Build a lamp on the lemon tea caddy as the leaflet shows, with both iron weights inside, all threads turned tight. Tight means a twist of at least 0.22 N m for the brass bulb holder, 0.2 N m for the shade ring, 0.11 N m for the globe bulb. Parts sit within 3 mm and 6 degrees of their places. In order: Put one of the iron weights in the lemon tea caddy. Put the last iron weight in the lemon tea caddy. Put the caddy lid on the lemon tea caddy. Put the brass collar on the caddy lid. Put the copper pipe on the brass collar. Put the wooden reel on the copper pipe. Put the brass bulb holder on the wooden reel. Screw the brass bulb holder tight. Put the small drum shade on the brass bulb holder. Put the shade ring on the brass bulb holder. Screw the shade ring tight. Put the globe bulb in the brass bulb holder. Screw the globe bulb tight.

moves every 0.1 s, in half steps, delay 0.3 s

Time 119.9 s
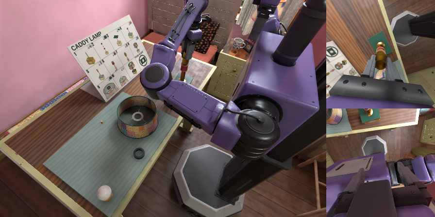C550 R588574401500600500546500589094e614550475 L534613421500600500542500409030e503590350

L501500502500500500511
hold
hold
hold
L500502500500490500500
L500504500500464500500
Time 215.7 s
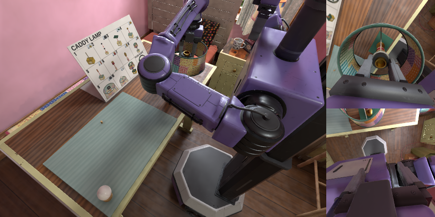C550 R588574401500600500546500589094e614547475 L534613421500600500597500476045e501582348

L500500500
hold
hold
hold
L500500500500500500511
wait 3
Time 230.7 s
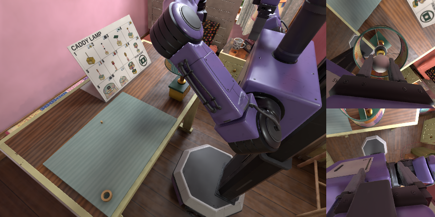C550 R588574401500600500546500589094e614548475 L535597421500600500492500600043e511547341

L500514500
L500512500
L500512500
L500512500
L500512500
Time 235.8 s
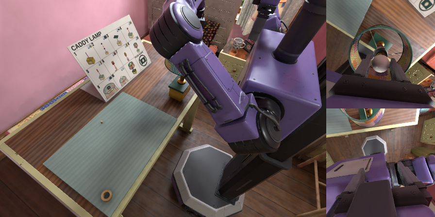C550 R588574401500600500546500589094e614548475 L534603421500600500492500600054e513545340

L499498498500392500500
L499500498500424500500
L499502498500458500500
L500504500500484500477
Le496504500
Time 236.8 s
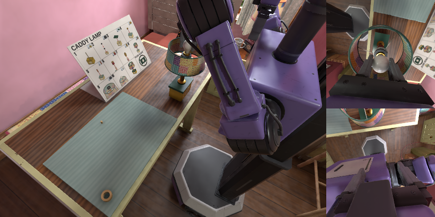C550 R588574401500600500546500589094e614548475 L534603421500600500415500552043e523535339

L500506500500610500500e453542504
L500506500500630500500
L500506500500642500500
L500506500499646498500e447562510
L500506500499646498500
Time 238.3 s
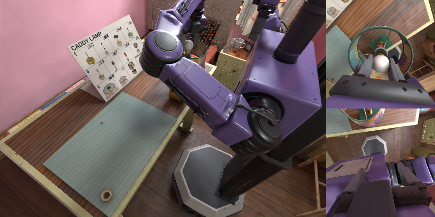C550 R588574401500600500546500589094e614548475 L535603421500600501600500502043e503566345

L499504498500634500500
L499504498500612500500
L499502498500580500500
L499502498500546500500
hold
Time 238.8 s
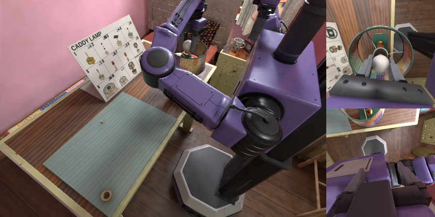C550 R588574401500600500546500589094e614549475 L535604421500600500559500419043e503578349

hold
hold
L497502499500500500511
hold
hold
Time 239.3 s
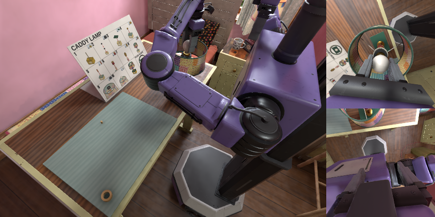C550 R588574401500600500546500589094e614549475 L535604421500600500542500409043e503580350

L500500500
L500498500500496500500e501502502
L502496499500474500500e500494500
L500494500500444500500
L500496500500408500500
L500498500500382500500
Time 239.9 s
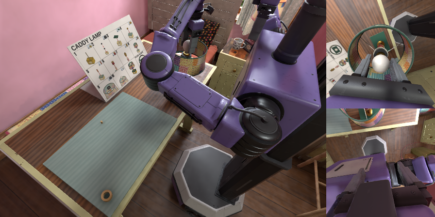C550 R588574401500600500546500589094e614549475 L534604421500600500543500410054e503581350

L500500500500368500500e500442481
L500498500500362500500
L500498500500360500500
L499498498500358500500e511434479
L499500498500360500500
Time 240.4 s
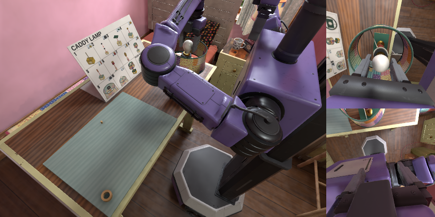C550 R588574401500600500546500589094e614548475 L535603421500600500591500459054e503570347

L500500500500360500500
L500500500501360502500e524436482
L500498500501358502500
L500498500501358502500e531442485
L499498498500360500500
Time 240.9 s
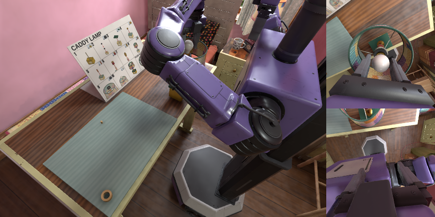C550 R588574401500600500546500589094e614548475 L534603421500600500584500554054e506556343

L500500500500360500500
L500500500500360500500e545444488
L500498500500360500500
L500498500500364500500
L499498498500382500500e543458494
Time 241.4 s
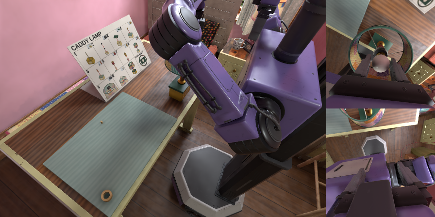C550 R588574401500600500546500589094e614548475 L534603421500600500499500600054e514544340

L500500500500406500500
L500502500500442500500
L500504500500472500477
hold
hold
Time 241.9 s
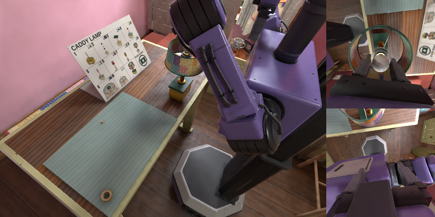C550 R588574401500600500546500589094e614548475 L535603421500600499424500565054e522536339

hold
L500502500500504500500
L500504500500526500500
L500506500500554500500
L500506500500590500500
L500506500500616500500e450546503
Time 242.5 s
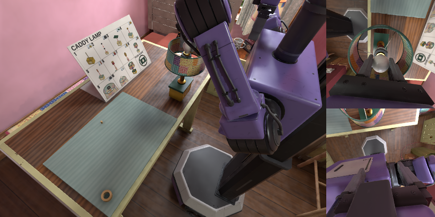C550 R588574401500600500546500589094e614548475 L534603421500600500420500560043e523536339

L500506500500632500500
L500506500500638500500
L500506500499638498500e450562510
L500506500499640498500
L500506500499640498500
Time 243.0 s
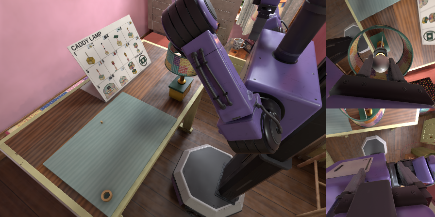C550 R588574401500600500546500589094e614548475 L534603421499600500476500597043e514544340

L500506500499640498500e464566513
L500506500500640500500
L500506500500640500500e470572516
L500506500500640500500
L500506500500636500500
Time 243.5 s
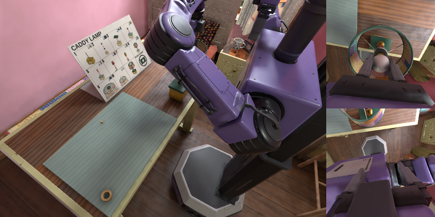C550 R588574401500600500546500589094e614548475 L534604421500600500567500574043e506556342

L500506500500618500500e486560516
L500506500500592500500
L500506500500558500500
hold
hold
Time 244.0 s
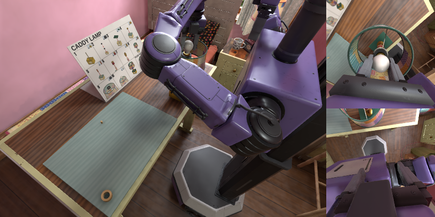C550 R588574401500600500546500589094e614548475 L535604421500600500600500492043e503568345

hold
hold
L500506500500504500500
L500506500500512500500
L500508500500518500500
L500508500500522500500
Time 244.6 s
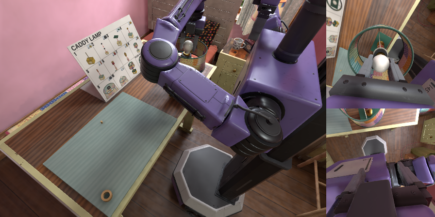C550 R588574401500600500546500589094e614548475 L535604421500600501597500474043e502569346

L500508500500522500500
L500508500500522500500
L500508500498522501500
L500508500498522501500
L500508500500522500500
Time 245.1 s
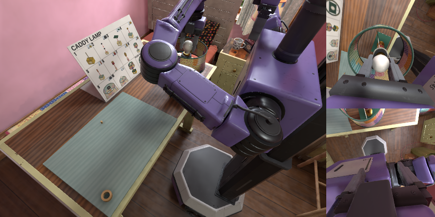C550 R588574401500600500546500589094e614548475 L535604421500600501593500462043e502571346

L500508500500522500500
L500508500500524500500
L498508501500524500500
L500508500500520500500
L500508500500516500500
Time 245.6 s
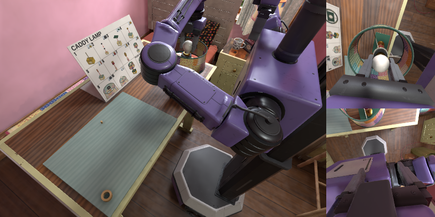C550 R588574401500600500546500589094e614548475 L535604421500600501586500449043e502573347

L500508500500512500500
L498508501500510500500
L500510500500510500500
L500508500500510500500
hold
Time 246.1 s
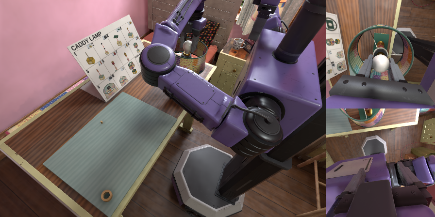C550 R588574401500600500546500589094e614548475 L535604421500600501580500440043e502574347

L498508501500508500500
L500508500500508500500
L500500500500500500500
hold
hold
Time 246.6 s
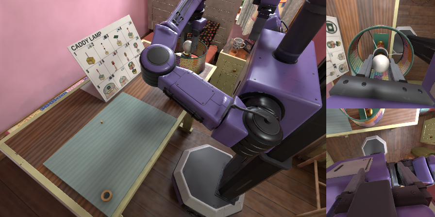C550 R588574401500600500546500589094e614548475 L535604421500600501577500436043e502574348

hold
hold
L500500500500498500523
hold
hold
hold
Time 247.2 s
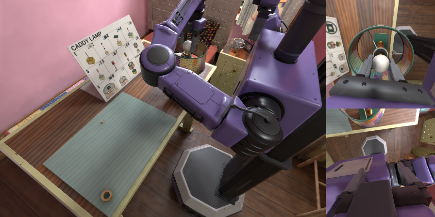C550 R588574401500600500546500589094e614548475 L535604421500600501577500436043e502574347

L500490500
L500466500
L501438497500500500504
L502414492
L504404483500500500516
L508402467
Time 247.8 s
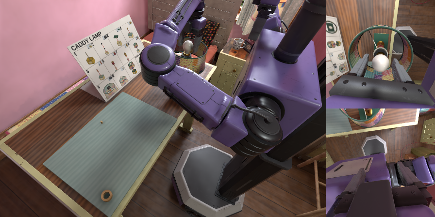C550 R588574401500600500546500589094e614548475 L534601421500600501577500437066e503571347

L509408454500500500511e509434466
L510422449
L510442456
L506466472
hold
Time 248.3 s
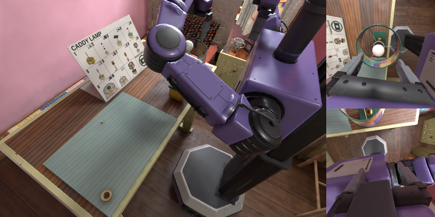C550 R588574401500600500546500589094e614548475 L536582416500600501577500437094e506556342

hold
hold
hold
hold
hold
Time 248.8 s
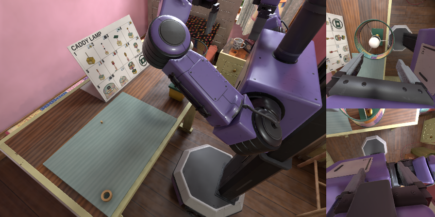C550 R588574401500600500546500589094e614548475 L537576411500600501577500437094e506553339

hold
hold
hold
hold
hold
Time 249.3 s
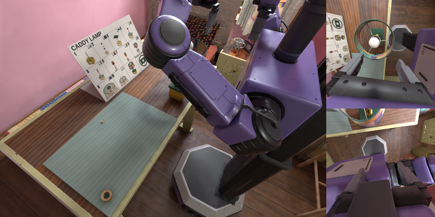C550 R588574401500600500546500589094e614548475 L537576411500600501577500437094e506553339

hold
hold
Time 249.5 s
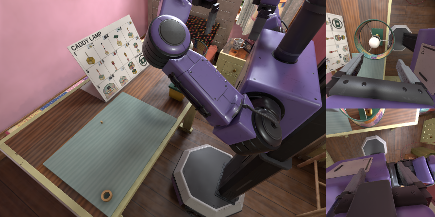C550 R588574401500600500546500589094e614548475 L537576411500600501577500437094e506553339

hold
hold
L500500500
done
